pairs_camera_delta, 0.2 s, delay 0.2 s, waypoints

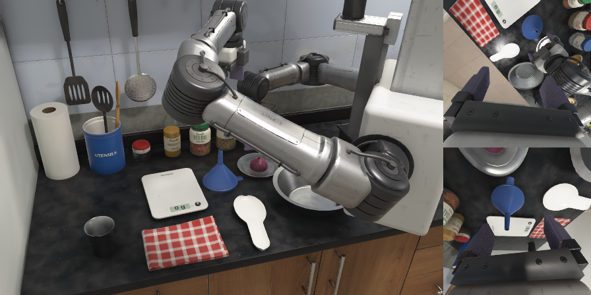R 56 -27 1322, -21 90 39, 60 43 -67, 91. L 18 -172 1120, -1 84 54, 43 -48 77, 94. Base. Camera 849, 1 -84 -54

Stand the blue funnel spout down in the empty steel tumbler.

R: position x=-56 y=+22 z=+10 rotation rx=+0.0 ry=+0.5 rz=+0.3 grip=-4 | L: position x=+0 y=+0 z=+0 | base forward=+0 left=+0 turn_left=+0.0
